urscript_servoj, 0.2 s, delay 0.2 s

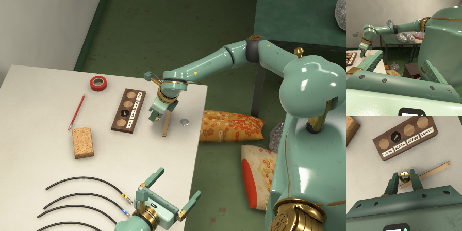R joints 72 46 -73 95 -154 91 31, 585 -269 64, 37 -5 -93, -15 -99 0, 31. L joints 42 43 -24 108 -73 96 -94, 391 126 286, -34 -94 -7, -94 35 -4, 110. Torso joints 295. Camera 156 936 1564, 19 -62 -76, -96 -28 -1
servoj([1.2551, 0.8072, -1.2736, 1.6646, -2.6837, 1.5862, 0.5387]) # right
rq_move(183) # right
servoj([0.7245, 0.7466, -0.4114, 1.8842, -1.2743, 1.6818, -1.6389]) # left
rq_move(0) # left
set_torso([0.295])

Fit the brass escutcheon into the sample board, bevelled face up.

servoj([1.3108, 0.6786, -1.2952, 1.2702, -2.6218, 1.3920, 0.5183]) # right
rq_move(197) # right
servoj([0.7221, 0.7466, -0.4128, 1.8817, -1.2749, 1.6831, -1.6436]) # left
set_torso([0.296])
